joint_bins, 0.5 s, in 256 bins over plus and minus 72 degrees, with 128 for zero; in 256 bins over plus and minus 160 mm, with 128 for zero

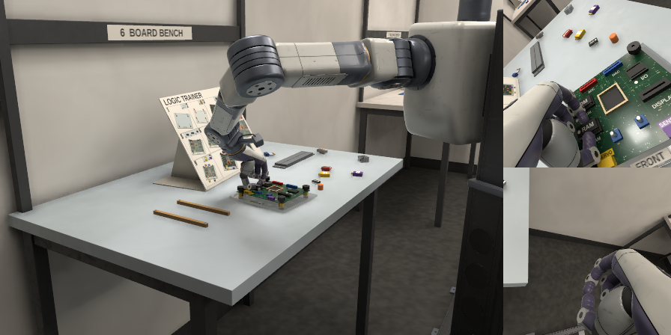R joints 39 75 -38 130 55 -75 50, 472 -310 163, 0 0 -100, 100 0 0, 0, tips 17 40 104, 21 52 106, 7 46 61, -10 44 55, -22 43 50. L joints 72 98 -104 106 131 -44 -83, 351 428 22, 0 -5 -100, -47 88 -5, 5, tips 18 -32 106, 18 -60 108, 7 -45 63, -10 -43 56, -22 -41 51. Torso joints 675. Base. Camera -799 939 433, 88 -38 -27, -40 -92 0

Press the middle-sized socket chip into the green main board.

128 128 128 128 128 128 128 0 130 139 122 129 118 122 128 127 131 128 127 130 128 126 131 128 128 128 128 128 128 128 48 127 134 128 127 123 128 128 130 135 128 130 134 128 129 133 128 128 128 128
